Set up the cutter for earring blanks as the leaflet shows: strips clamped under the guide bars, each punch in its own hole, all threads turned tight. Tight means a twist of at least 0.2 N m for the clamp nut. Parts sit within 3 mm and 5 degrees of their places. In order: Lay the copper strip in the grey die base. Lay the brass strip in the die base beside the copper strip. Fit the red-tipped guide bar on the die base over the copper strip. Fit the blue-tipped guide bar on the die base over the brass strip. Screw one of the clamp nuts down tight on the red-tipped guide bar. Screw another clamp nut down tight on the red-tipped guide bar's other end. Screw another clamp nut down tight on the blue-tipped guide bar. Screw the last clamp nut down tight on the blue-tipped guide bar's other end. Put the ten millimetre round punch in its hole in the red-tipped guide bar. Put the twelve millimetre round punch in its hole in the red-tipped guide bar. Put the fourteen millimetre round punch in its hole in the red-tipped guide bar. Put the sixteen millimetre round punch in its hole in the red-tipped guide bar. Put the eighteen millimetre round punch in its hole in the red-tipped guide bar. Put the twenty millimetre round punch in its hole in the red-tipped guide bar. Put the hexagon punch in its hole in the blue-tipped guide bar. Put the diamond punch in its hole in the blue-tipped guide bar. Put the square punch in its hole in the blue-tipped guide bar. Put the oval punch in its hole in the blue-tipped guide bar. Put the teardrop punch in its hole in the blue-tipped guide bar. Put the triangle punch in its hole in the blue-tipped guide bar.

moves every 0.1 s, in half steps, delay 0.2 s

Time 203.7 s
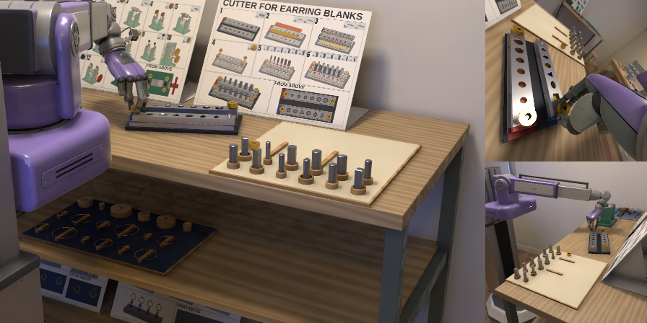C522 R434643699503600498565497424017t514531621i524563623m506563623r492528565l483531557e411590693

hold
R501498497t505526489i498485496m500487494
R501498497500496500500t502512496i499493499m500494498r500500499
R501498497500484500500t499500500i500501500m500501500r500500499
R501498497500466500500t500499500r499500500
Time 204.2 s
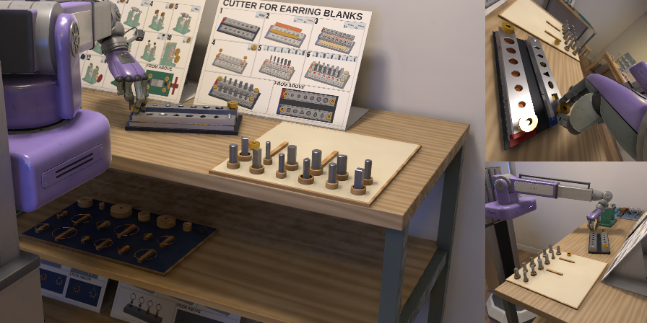C522 R434643699502600497560497420017t514531621i524563623m506563623r492528565l483531557e413590696

R501498497500434500500i500501500m500501500r499500500
R501498497500406500500t500500499i500501500m500501500r500500499
R499498496500390500500t499499500i500502500m500502500r500500499
R500498496502384499500t500495500i500506500m500505500r500500502l500500502
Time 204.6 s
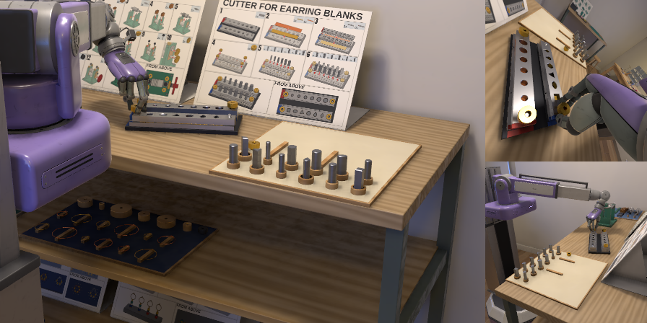C522 R434643699502600498577497436021t514528622i524565623m506565623r491528566l483531557e410590690

R500498496502382499500i500505500r500500503l500499505
R500498496502384499500t501498500i500503500r500502506l500499507
R499498498503384501500r500502506l500500506
R501498497503384501500r500501505l500501504
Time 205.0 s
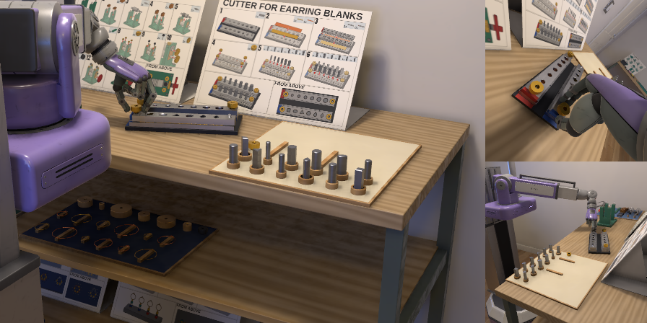C522 R434643699503600499600497509030t514524622i524569623m506569623r492528568l483531559e407589668

R500498496503390501500r500500504l500501503
R500498496503396501500r500501503
R501498497503402503500r500502503l500501506
R504496499503402503500
